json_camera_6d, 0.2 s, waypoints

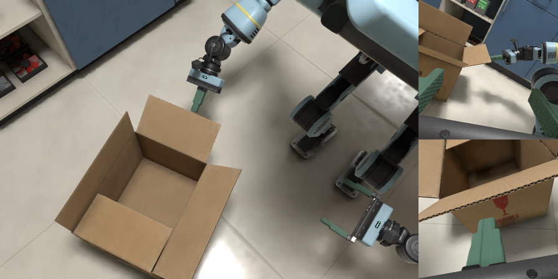R -47 -104 1208, -36 92 15, -88 -39 26, 0. L 334 164 949, -81 -50 29, 56 -82 13, 110. Camera 1332, 3 -43 -90
{"right": {"position": [-0.047, -0.104, 1.208], "rotation": [-0.292, 0.036, -0.956, -0.884, -0.391, 0.256], "gripper": 0.000}, "left": {"position": [0.334, 0.164, 0.949], "rotation": [-0.173, -0.271, -0.947, 0.555, -0.821, 0.134], "gripper": 0.110}}

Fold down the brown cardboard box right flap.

{"right": {"position": [-0.070, -0.091, 1.211], "rotation": [-0.274, 0.176, -0.945, -0.859, -0.488, 0.158], "gripper": 0.000}, "left": {"position": [0.334, 0.163, 0.949], "rotation": [-0.170, -0.272, -0.947, 0.556, -0.820, 0.135], "gripper": 0.110}}
